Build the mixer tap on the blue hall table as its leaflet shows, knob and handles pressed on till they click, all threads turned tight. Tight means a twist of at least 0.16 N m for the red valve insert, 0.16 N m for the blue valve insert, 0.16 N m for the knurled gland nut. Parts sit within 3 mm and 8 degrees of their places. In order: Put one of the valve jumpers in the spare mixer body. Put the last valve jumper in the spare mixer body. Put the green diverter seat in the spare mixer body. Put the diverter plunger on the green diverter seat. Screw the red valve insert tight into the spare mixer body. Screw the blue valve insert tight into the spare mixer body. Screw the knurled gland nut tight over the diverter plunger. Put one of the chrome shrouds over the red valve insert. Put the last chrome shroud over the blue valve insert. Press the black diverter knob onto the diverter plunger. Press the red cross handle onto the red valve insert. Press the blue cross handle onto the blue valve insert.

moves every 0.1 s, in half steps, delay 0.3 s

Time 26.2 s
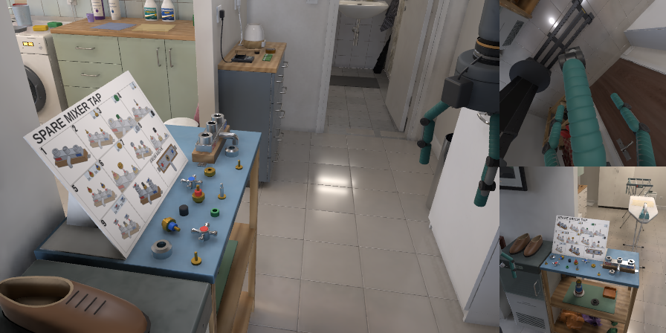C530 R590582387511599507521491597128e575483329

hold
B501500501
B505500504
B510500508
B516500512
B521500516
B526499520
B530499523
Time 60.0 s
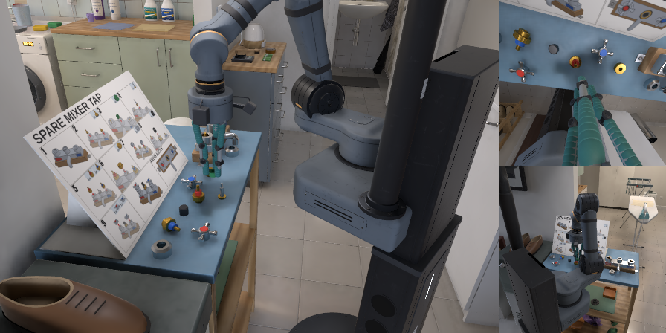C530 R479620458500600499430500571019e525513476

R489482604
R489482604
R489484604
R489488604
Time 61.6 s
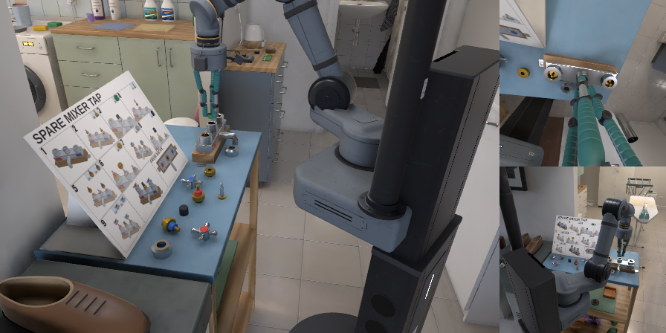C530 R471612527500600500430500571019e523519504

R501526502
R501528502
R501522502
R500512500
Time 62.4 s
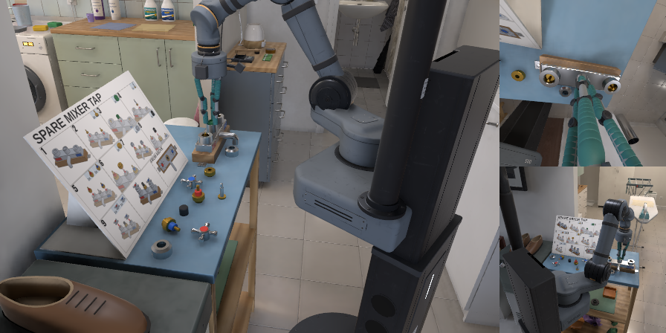C530 R472618527500600500430500571019e521520505

hold
hold
R501498497500500500494
R501486491
R504474477
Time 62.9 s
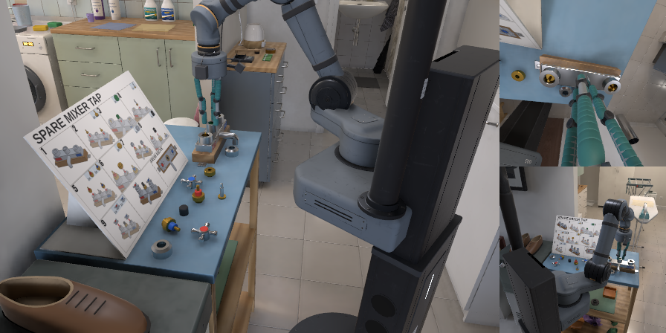C530 R472618527500600500430500571027e521520505

R509478448
R515490418
R515500401
R515504396
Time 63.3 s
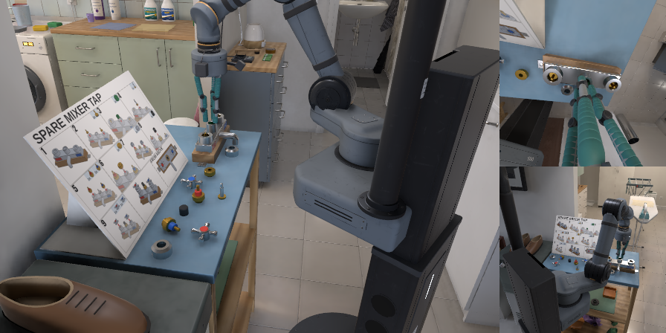C530 R472614523500600500430500571021e524518502

R517508396
R518514398
R516518398
R516520398
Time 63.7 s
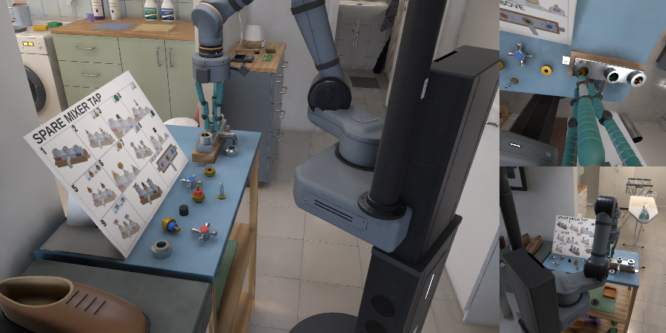C530 R476614502500600501430499571021e529514492

R516522398
R516522398
R517520400
R515518407
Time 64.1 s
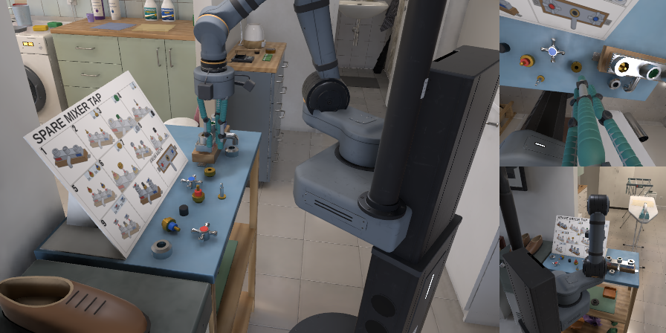C530 R479618483500600501430499571021e530513486

R511514430
R507510455
R504504477
R502502489
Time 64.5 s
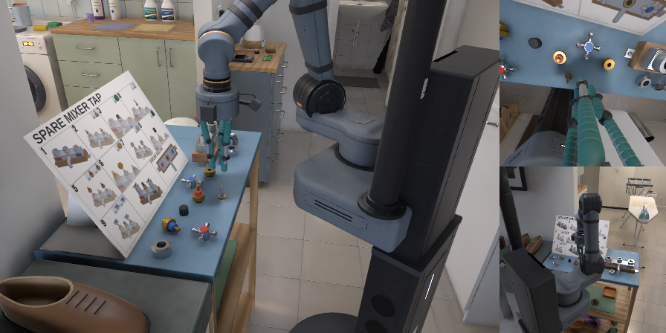C530 R482622462500600501430499571021e527513477

hold
hold
R500500500
hold
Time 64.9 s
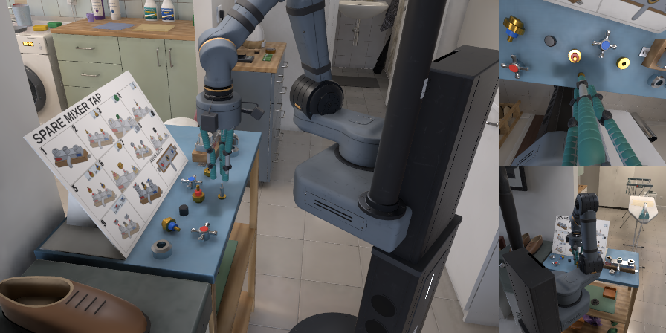C530 R484624455500600501430500571021e526513474

hold
R503514501
R503528501
R503536501e482512498
R500536500
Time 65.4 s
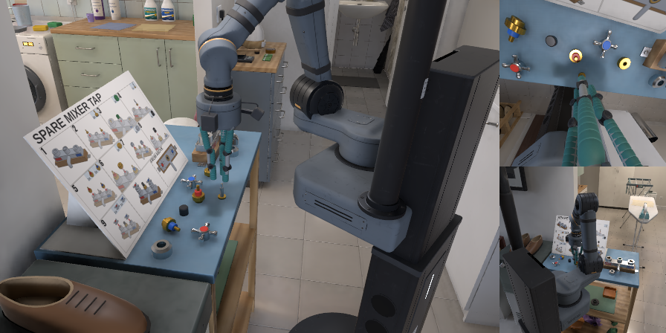C530 R484624455500600500430500571021e526513474

R500534500
R500530500
R500518500
hold
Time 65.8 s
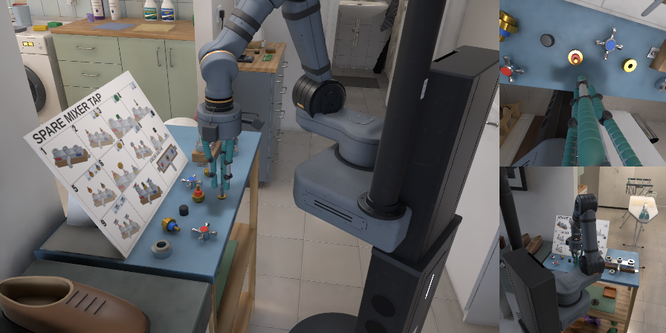C530 R484631455500600501430500571020e522515473

hold
hold
R499500498500500500480
hold
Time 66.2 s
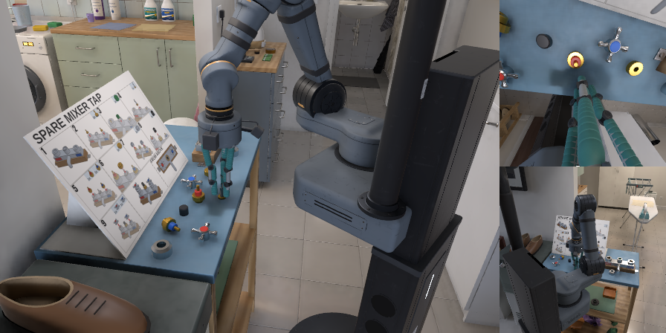C530 R484635455500600500430500571021e519516472

hold
hold
hold
hold
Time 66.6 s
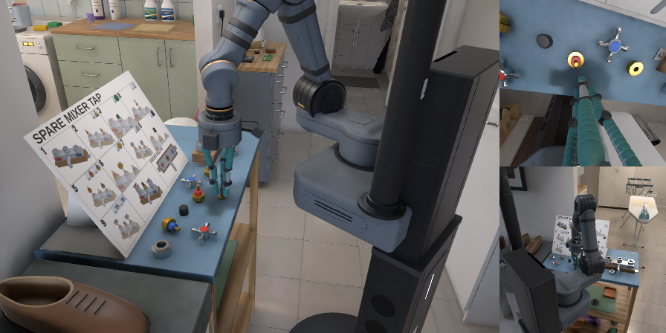C530 R484635455500600500430500571011e519516472

hold
hold
R501496502
R499480503
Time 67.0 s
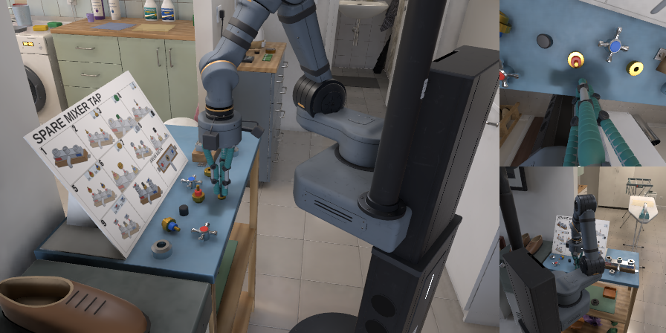C530 R484635455500600500430500571008e519516472

R497462510
R495450538
R490448572
R486454595
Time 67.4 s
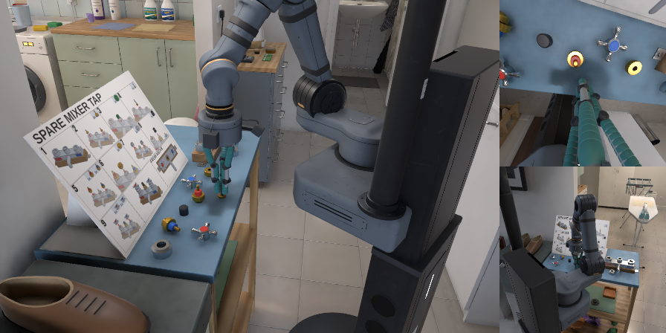C530 R484632456500600500430500571008e522515473

R482462602
R481464605
R481464605
R483464606
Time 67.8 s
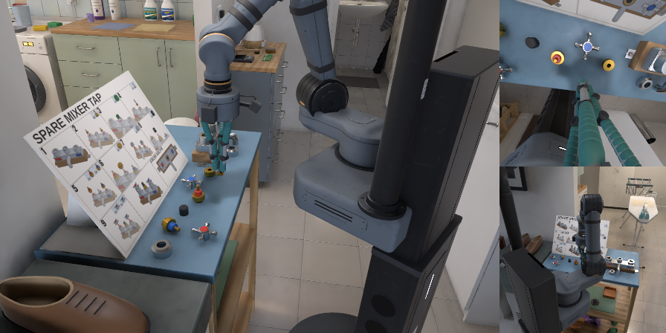C530 R482623469500600499430500571008e528513481

R483466606
R482474607
R482482607
R482490607
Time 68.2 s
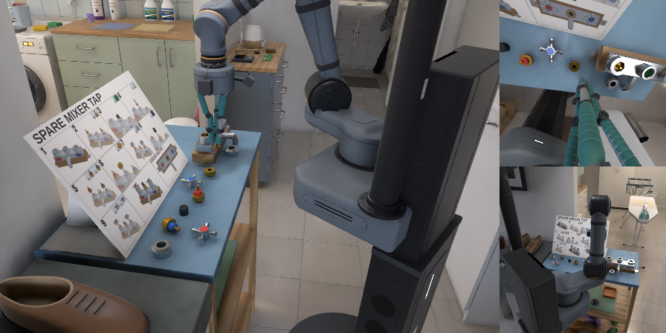C530 R478615491500600499430501571008e530514489

R482496602
R486500579
R491502552
R495500527
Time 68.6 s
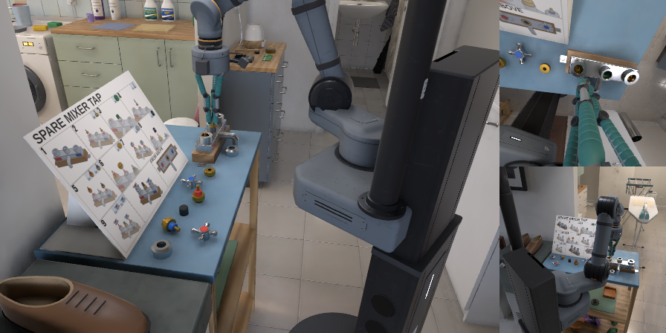C530 R474610514500600499430501571008e527516498

R498498511
R498498505
R499500503
hold
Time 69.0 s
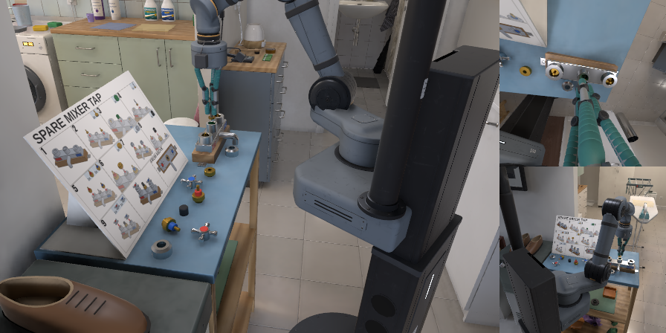C530 R472610526500600500430500571008e524519504

hold
R499500498
hold
R499502498
R500512500
R500524500
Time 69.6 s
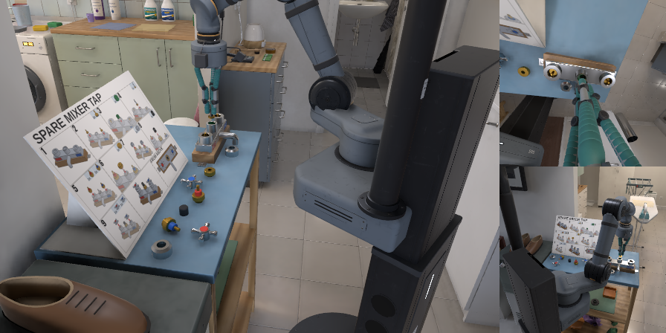C530 R472610527500600500430500571008e524519504

R500526500
R500522500
R500520500
R502518499
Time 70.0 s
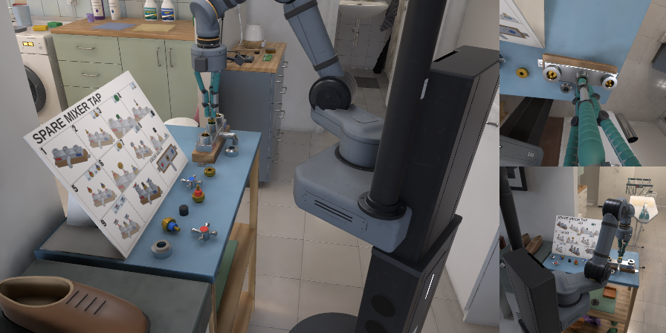C530 R472614527500600500430500571008e522520505

R500512500
hold
hold
R500502500500500500510
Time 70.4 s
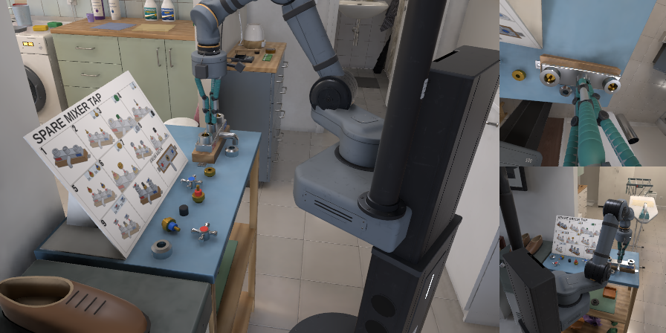C530 R472618527500600500430500571008e522521505

hold
hold
hold
R500498500
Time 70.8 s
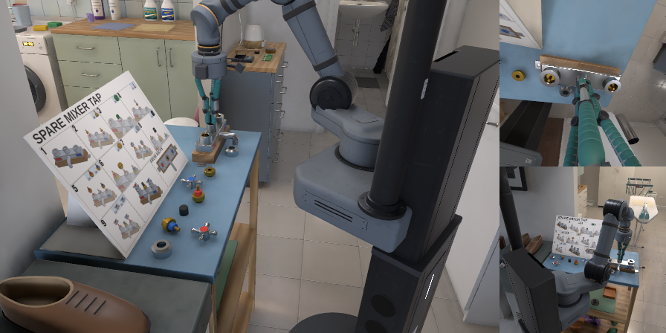C530 R472618527500600500430500571010e522521505

hold
R500490500
R500472500
R500456487500496500523
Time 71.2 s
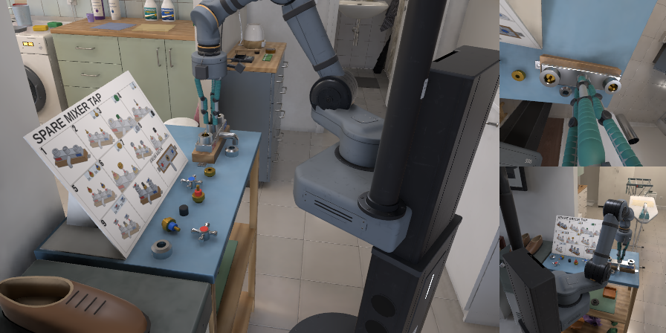C530 R472618527500600500430500571018e522521505

R498446465500490500500
R496458437500484500500
R496486414499476498500
R497512399499472498500
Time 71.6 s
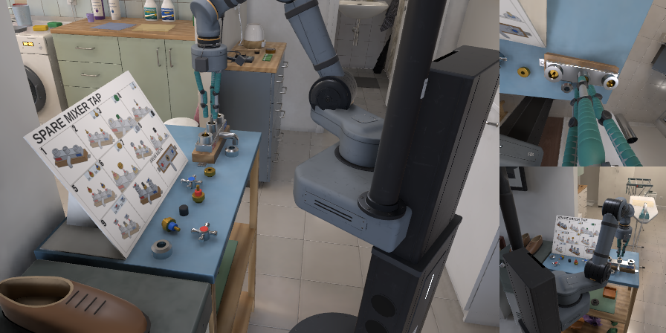C530 R472611525500600500428500570020e523519504

R496522397499472498500
R496524397500472500500
R497524399500472500500
R497526399498472501500
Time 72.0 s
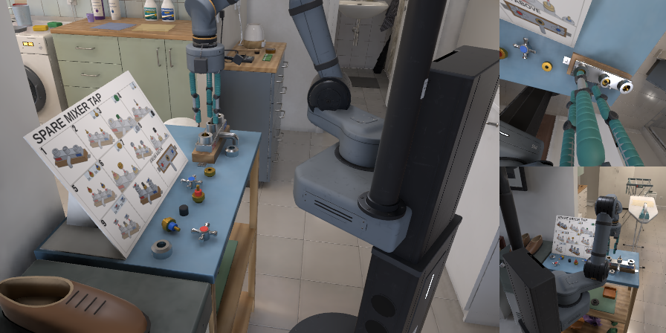C530 R471609506500600500417500556041e526516496

R496526397497472499500
R497526399497472499500
R494524398498472501500
R495524400500472500500
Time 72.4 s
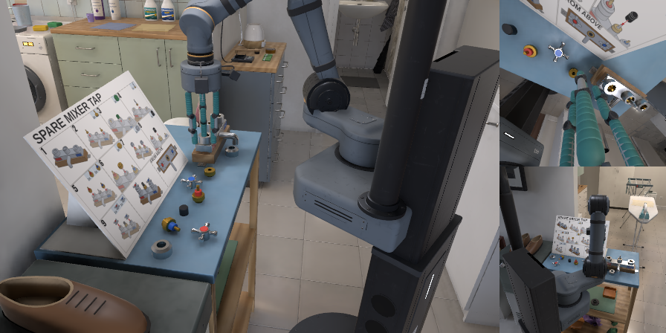C530 R470614484500600501407500537041e524515487

R497524403500472500500
R498520418498476501500
R498514443498484501500
R501508468498492501500
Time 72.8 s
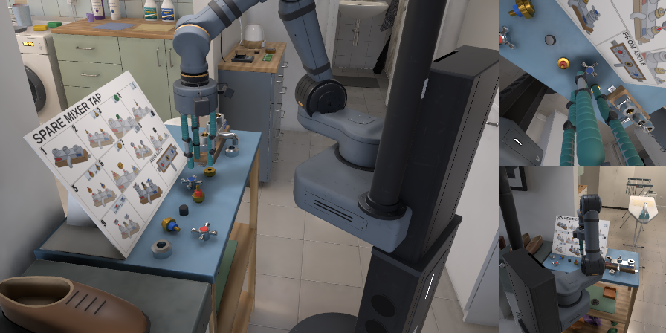C530 R470620463500600501401500517041e519516478

R500504483498496501500
R499500492
R499500496
hold
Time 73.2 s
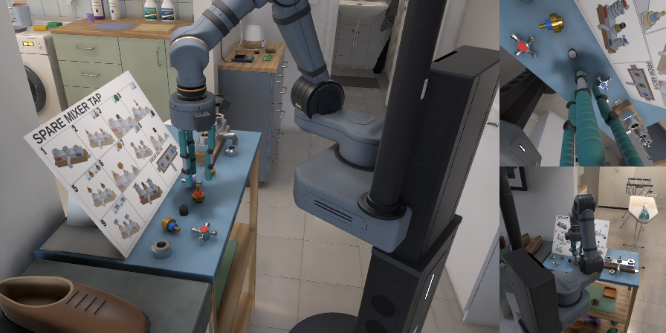C530 R469623452500600501400500507041e516517471

hold
hold
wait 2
R501500502
hold
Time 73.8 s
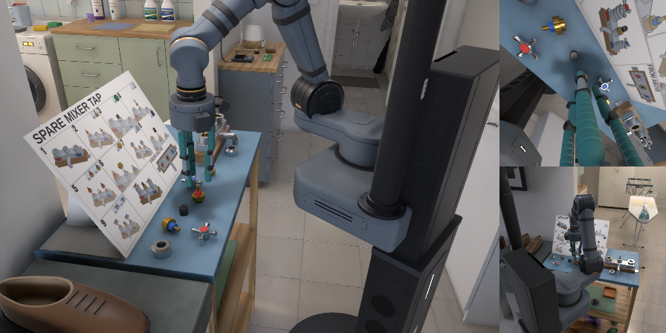C530 R469623451500600500400500506041e515517470

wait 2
R503516501
R503532503
R503540501
R502542499
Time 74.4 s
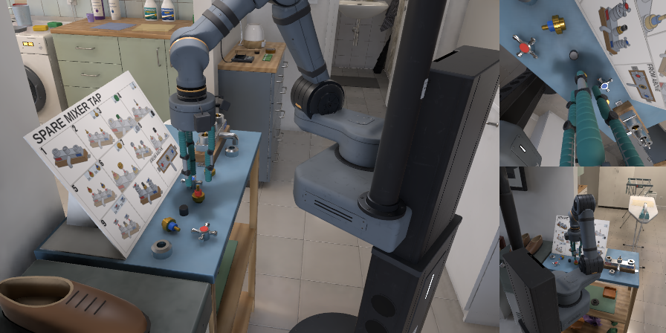C530 R469623451500600500400500506041e515517471

R500540500
R500536500
R500522500
hold
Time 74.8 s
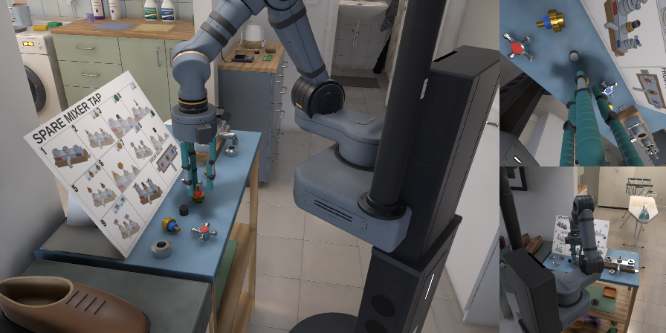C530 R470632451500600500400500506041e511520469

hold
R500498500500498500483
hold
hold
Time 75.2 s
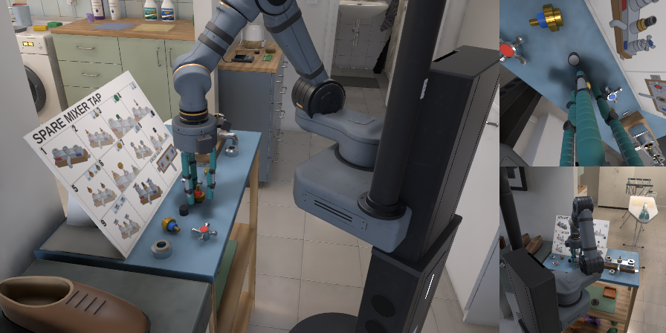C530 R470636451500600500400500506041e509521468

hold
hold
hold
R500500500500500500492
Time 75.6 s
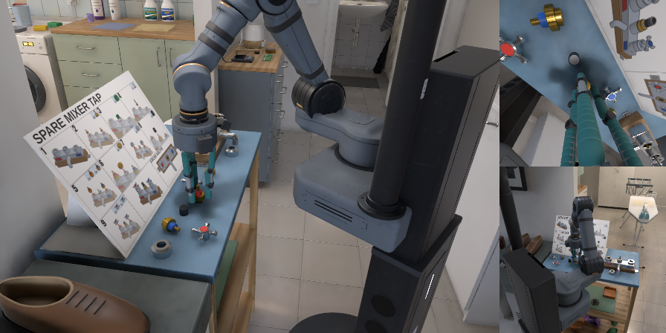C530 R470636451500600500400500506030e509521468

hold
R500498500
R500480500500500500504
R499460504
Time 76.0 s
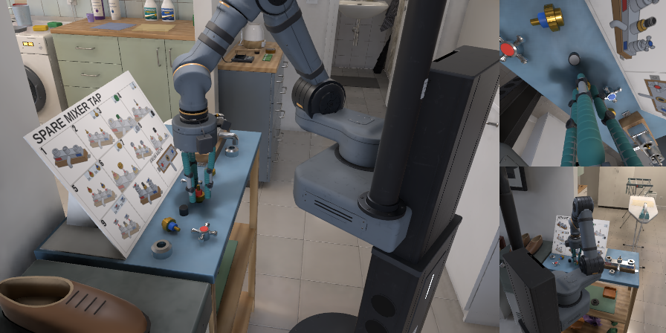C530 R470636451500600500400500506029e509521468

R500448528500492500500
R500448553500482500500
R498454582499472498500
R498460599499468498500
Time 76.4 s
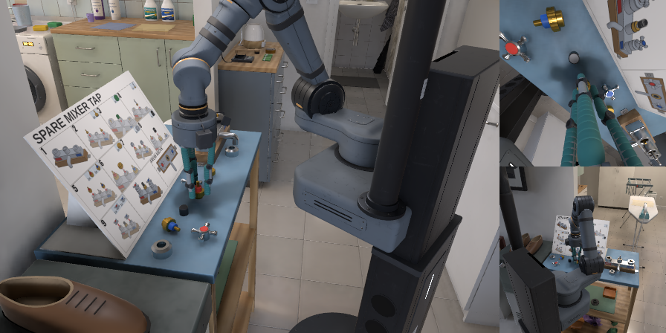C530 R470631452500600500400500505029e512519469

R498464605502466499500
R498466605503464501500
R497466603502462499500
R498466605502462499500
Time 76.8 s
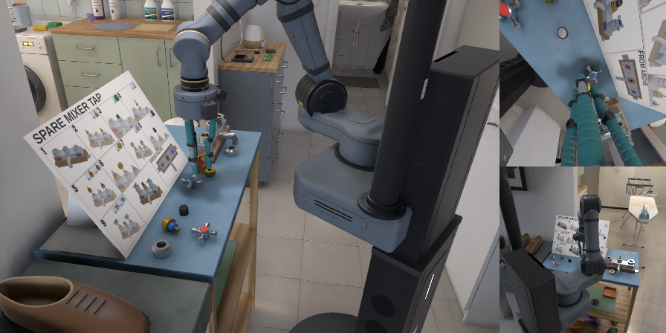C530 R470621467500600499401500487029e518516479

R498472605502464499500
R498478599502466499500
R498488577502474499500
R499494549501482502500
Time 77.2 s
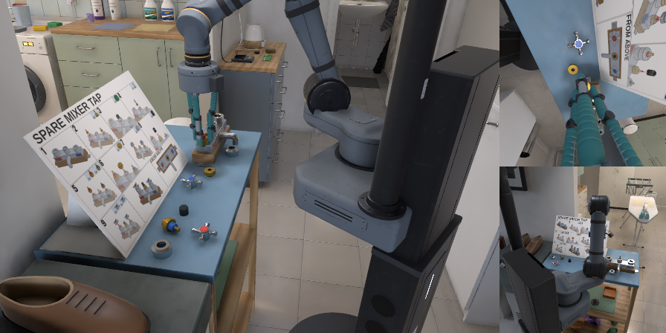C530 R469613493500600500409500458029e523516491

R499498526501490502500
R498496513503494501500
R500498506502498499500
hold
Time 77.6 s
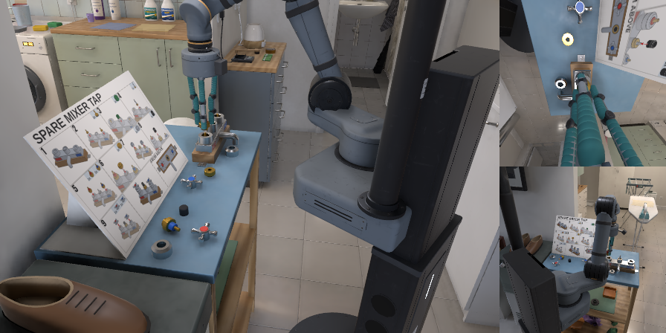C530 R469611507500600499418500443029e523517496

hold
hold
R499512498
R502522499
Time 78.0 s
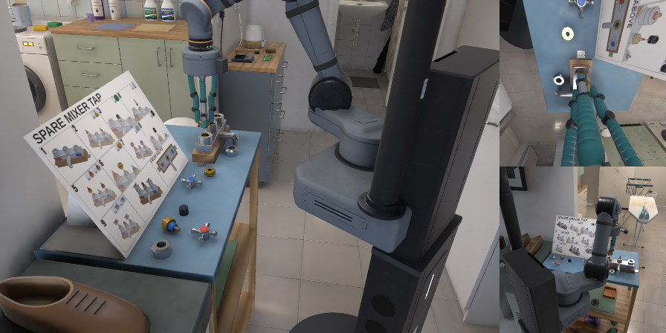C530 R469610509500600500419500441029e523517496

R502524499
R500520500
R500518500
R500516500
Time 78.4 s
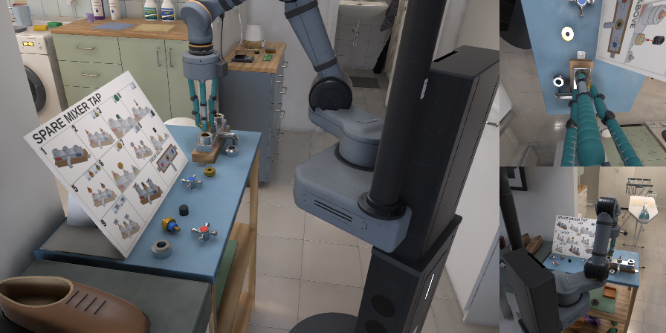C530 R469614508500600500419501441029e522518496

hold
R500502500
hold
hold
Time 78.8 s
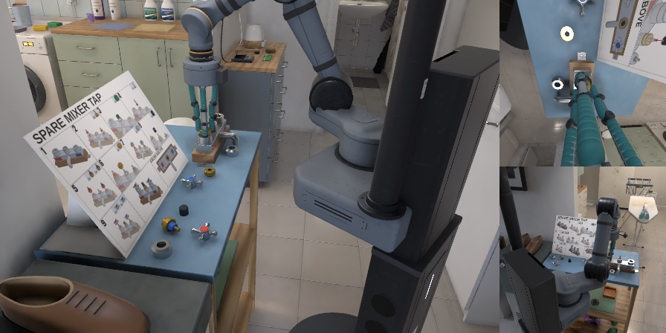C530 R469617508500600500419500442029e521519497

R500500500500544500500
R500500500500590500500
R500500500500608500500
R500500500500608500500
R500500500500608500500
